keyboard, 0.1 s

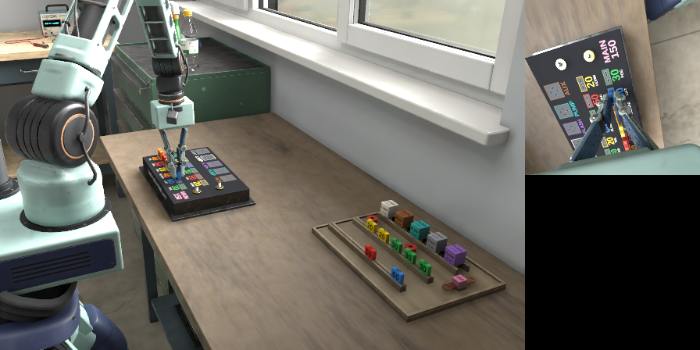R -221 569 1289, 1 100 0, -91 1 -42, 7. Base. Camera 645, 0 41 91, 100 0 0

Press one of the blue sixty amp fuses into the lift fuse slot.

> f3 x7
